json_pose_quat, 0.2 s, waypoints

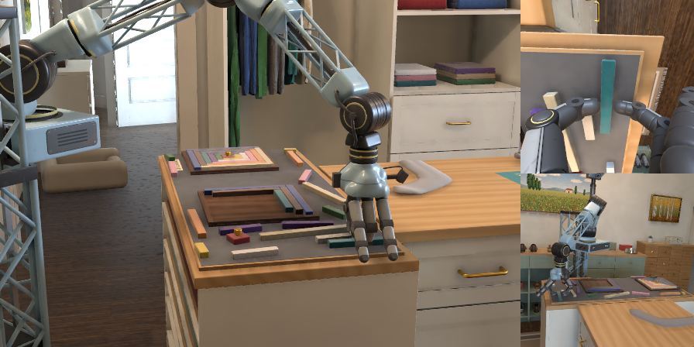R 387 -708 24, 0 1 -100, -66 -76 0, 21, tips 0 -23 158, 30 122 159, 0 21 160, -30 122 159. Base. Camera -917 -1480 575, 75 60 -26, 63 -78 0
{"arm": {"position": [0.387, -0.708, 0.024], "rotation": [0.002, -0.937, 0.350, 0.003], "gripper": 0.021, "thumb": [0.000, -0.023, 0.158], "index": [0.030, 0.122, 0.159], "middle": [0.000, 0.021, 0.160], "ring": [-0.030, 0.122, 0.159]}, "base": [0.000, 0.000, 0.000]}

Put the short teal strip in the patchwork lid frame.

{"arm": {"position": [0.387, -0.708, 0.021], "rotation": [-0.001, -0.938, 0.348, 0.001], "gripper": 0.020, "index": [0.030, 0.125, 0.156], "middle": [0.000, 0.020, 0.160], "ring": [-0.030, 0.125, 0.157]}}
